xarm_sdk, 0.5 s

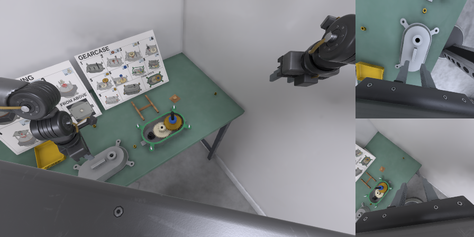R 531 -220 415, 50 5 -86, 10 -100 0, 41. L 276 387 162, 0 -1 -100, -67 -74 0, 29. Base. Head 11 57. Camera 119 14 754, 53 10 -84, 19 -98 0
right.set_servo_cartesian([530.9, -220.4, 414.9, -179.7, -30.2, 5.3])
right.set_gripper_position(315)
left.set_servo_cartesian([275.7, 387.3, 162.2, 179.8, -0.2, -42.2])
left.set_gripper_position(225)
base.move(0.0, 0.0, 0.0)
head.move(10.9, 57.2)

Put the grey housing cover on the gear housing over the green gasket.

right.set_servo_cartesian([530.6, -220.6, 414.9, -179.7, -30.2, 5.3])
left.set_servo_cartesian([276.0, 387.6, 109.2, 180.1, 0.2, -42.7])
